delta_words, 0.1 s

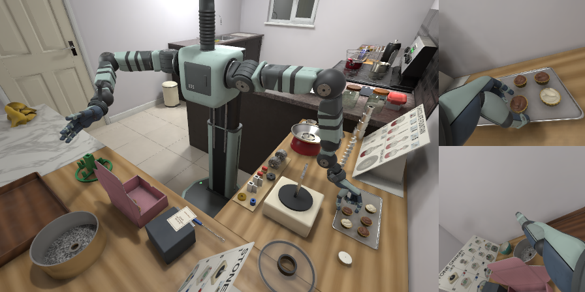R -403 334 564, 69 11 -72, -73 10 -68, 24, tips 47 87 62, 22 119 83, 4 128 86, -15 121 82. L 495 628 479, -9 87 -49, -98 1 20, 33, tips 13 -8 105, 12 -71 105, 5 -36 62, -8 -34 55. Base. Camera 651, 1 58 81, 100 -2 0

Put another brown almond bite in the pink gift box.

R right 0 open 1t500500500i500502497m500500500r500500500 L left 1 down 3 near 1 tipaway 0 open 1t500500500i500500500m500500500r500500500 B500500500
